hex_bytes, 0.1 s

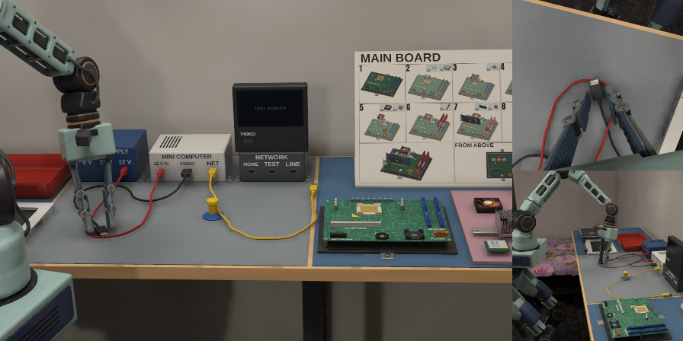R -329 655 1523, 10 97 -22, -91 0 -42, 30. Camera 682, -1 35 94, 100 4 0

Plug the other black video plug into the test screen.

8068097FD80D813806FFF
